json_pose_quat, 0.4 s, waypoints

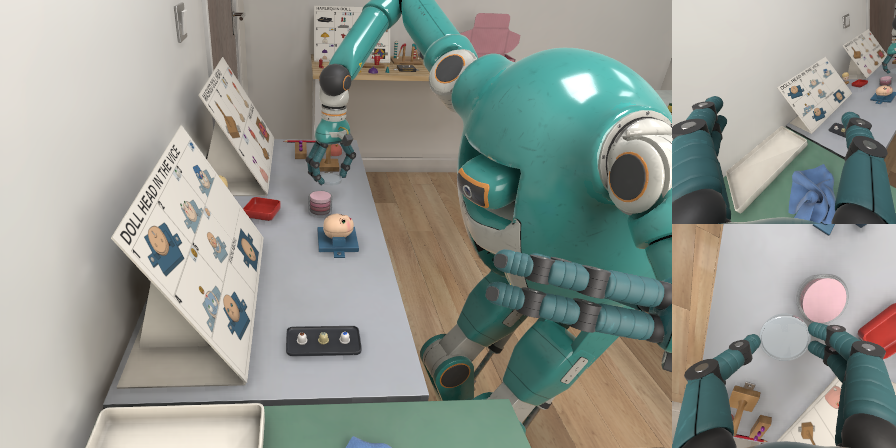R 293 -411 829, 1 0 -100, 98 21 1, 53, tips 0 -35 146, 12 34 147, -12 35 146. L 413 411 1118, 62 -79 -7, -73 -54 -41, 126, tips 0 75 145, 12 -74 147, -12 -74 147. Base. Camera 676 667 1346, -30 -81 -50, -94 33 3
{"right": {"position": [0.293, -0.411, 0.829], "rotation": [0.004, 0.630, 0.777, 0.001], "gripper": 0.053, "thumb": [0.000, -0.035, 0.146], "index": [0.012, 0.034, 0.147], "middle": [-0.012, 0.035, 0.146]}, "left": {"position": [0.413, 0.411, 1.118], "rotation": [0.161, 0.574, -0.452, 0.664], "gripper": 0.126, "thumb": [0.000, 0.075, 0.145], "index": [0.012, -0.074, 0.147], "middle": [-0.012, -0.074, 0.147]}, "base": [0.000, 0.000, 0.000]}

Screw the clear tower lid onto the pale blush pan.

{"right": {"position": [0.297, -0.407, 0.829], "rotation": [0.005, 0.608, 0.794, 0.001], "gripper": 0.038, "thumb": [0.000, -0.030, 0.145], "index": [0.012, 0.031, 0.146], "middle": [-0.012, 0.030, 0.146]}}
